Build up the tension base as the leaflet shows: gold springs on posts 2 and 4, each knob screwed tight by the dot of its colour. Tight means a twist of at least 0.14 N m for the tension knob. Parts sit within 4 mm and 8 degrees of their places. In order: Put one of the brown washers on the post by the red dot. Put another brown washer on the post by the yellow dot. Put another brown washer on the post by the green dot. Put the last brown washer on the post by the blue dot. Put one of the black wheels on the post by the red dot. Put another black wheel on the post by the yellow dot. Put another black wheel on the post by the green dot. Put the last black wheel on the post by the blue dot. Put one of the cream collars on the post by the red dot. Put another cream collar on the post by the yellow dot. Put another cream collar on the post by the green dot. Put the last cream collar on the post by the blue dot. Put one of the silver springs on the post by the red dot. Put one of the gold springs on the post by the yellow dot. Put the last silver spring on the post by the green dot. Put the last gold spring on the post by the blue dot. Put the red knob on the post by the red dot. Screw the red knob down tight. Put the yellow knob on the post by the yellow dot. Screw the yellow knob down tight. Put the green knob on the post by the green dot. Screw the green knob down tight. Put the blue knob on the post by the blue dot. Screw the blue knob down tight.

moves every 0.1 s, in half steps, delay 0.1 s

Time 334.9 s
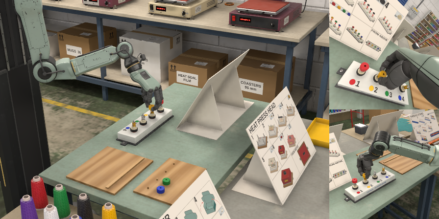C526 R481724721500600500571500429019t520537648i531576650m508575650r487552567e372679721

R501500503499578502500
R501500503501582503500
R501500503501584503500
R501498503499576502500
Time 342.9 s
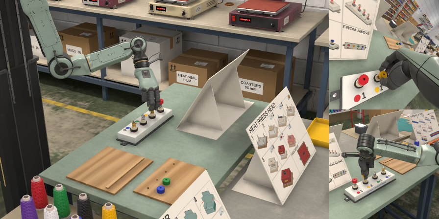C526 R481724721500600500528500404019t512538648i532575650m508577650r487552567e387677726

R498500499500496500500t501499500i500500499m500501500
Rt501499500i499501500m500502500
R500500500502496501500t501495500i499505500m500505500r500499502
R499500502500494500500t504494501i499505500m500503500r500498506
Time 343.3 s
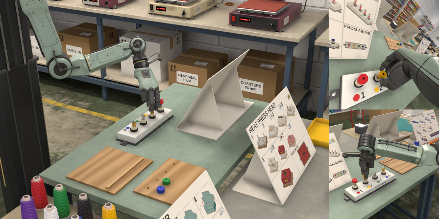C526 R481724721500600500530500405023t513536648i532577650m508579650r487552567e386677726

R500500500500472500500t505496501
R500500500500440500500m501500500r500499506
R496500498501426498500r500499506
R496498498501428498500t501500500i500499500r500499506
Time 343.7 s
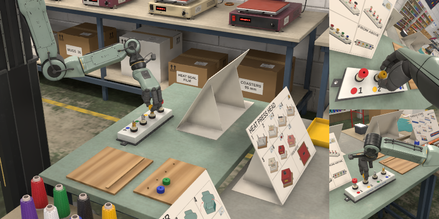C526 R481724721499600500557501418031t518531649i531582650m508582650r487550574e380678724

R499498497501430498500t501500500r500499504
R501500498501436498500
R500500500501442498500
R498500499501444498500
